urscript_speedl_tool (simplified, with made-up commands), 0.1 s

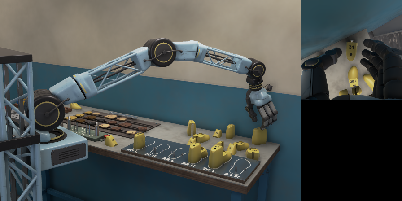R 544 477 1691, 27 94 21, 51 4 -86, 53, tips 0 -39 176, 30 38 178, 0 37 178, -30 38 178. Base. Camera 594, 1 23 97, 100 -3 0

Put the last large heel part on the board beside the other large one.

speedl(in_tool([-0.043, 0.001, 0.107, 0.01, 0.03, 0.05]), a=5)
rq_move(165)
set_thumb([0.000, 0.000, 0.000])
set_index([0.000, 0.000, 0.000])
set_middle([0.000, 0.000, 0.000])
set_ring([0.000, 0.000, 0.000])
set_base([0.000, 0.000, 0.00])
